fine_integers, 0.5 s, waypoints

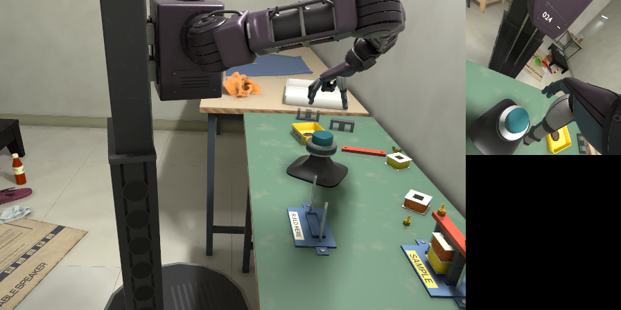R 409 -80 1010, 0 0 -100, -76 65 0, 78, tips 12 -6 105, 20 84 105, 5 85 105, -8 34 55, -18 33 50. Base. Camera -135 -960 1338, 27 85 -44, 96 -29 4
40912,-7958,100970,-13178,28490,6,7794,1226,-609,10455,2027,8410,10540,527,8481,10512,-798,3415,5517,-1824,3317,4978,0,0,0

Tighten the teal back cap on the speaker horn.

done
